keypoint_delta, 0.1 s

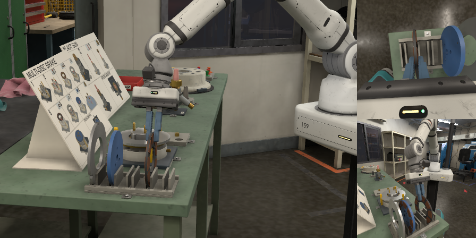R -57 418 1407, -6 93 -37, -99 -1 13, 8. Base. Camera 545, 0 25 97, 100 -2 0

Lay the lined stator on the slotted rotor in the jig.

R500488501493501501509501499 B500500500
